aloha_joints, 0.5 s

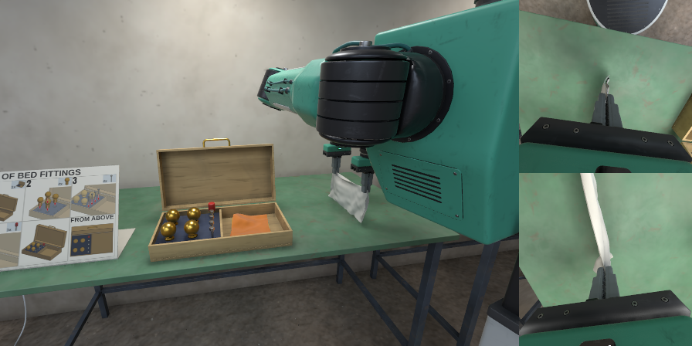R joints 92 34 -111 81 93 -70 60, 676 -224 147, 1 -2 -100, 22 97 -1, 3. L joints 93 -9 -112 90 93 -68 85, 444 -172 149, 1 0 -100, 23 97 0, 3. Torso joints 722. Base. Camera -212 520 494, 88 -37 -30, -39 -92 -2
[1.631, -0.149, -1.950, 1.578, 1.618, -1.180, 1.476, 0.02, 1.598, 0.589, -1.944, 1.415, 1.629, -1.224, 1.042, 0.02, 0.722, 0.000, 0.000, 0.000]

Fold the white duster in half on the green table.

[1.635, -0.237, -1.911, 1.545, 1.635, -1.218, 1.537, 0.05, 1.629, 0.704, -1.944, 1.534, 1.607, -1.243, 1.046, 0.05, 0.722, 0.000, 0.000, 0.000]
